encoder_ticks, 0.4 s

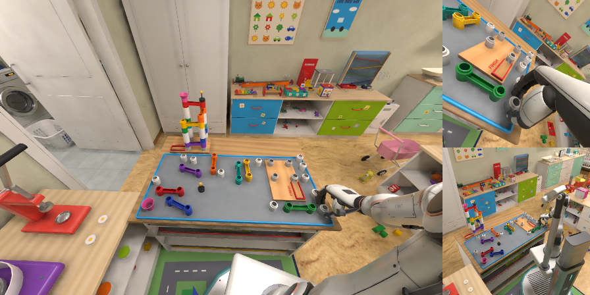R joints 36 13 129 58 36 -119, 505 -175 827, 0 1 -100, 96 28 0, 46, tips 21 33 177, 34 100 178, 9 100 178, -14 57 94, -30 55 84. Torso joints 459. Base. Camera 20 182 1536, 70 24 -68, 32 -95 0
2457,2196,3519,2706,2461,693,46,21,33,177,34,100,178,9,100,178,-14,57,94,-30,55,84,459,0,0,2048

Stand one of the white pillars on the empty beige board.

2457,2208,3523,2737,2452,662,26,22,47,175,33,90,177,9,90,177,-14,57,90,-29,56,81,459,0,0,2048
